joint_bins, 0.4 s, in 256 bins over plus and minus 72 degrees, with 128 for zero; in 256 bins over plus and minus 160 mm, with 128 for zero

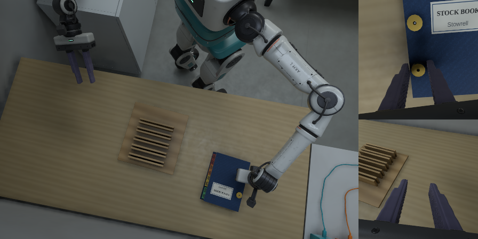R joints 113 25 -128 86 -28 20 -36, 606 12 225, 34 69 -64, 84 -53 -13, 41. L joints 54 101 -81 82 -79 65 23, 269 667 47, 0 0 -100, 70 -71 0, 33. Torso joints 378. Base. Camera 476 479 1106, -10 -16 -98, -84 54 0

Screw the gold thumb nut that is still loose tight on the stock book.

128 128 128 128 128 128 128 81 122 128 132 128 130 127 210 66 128 128 128 128
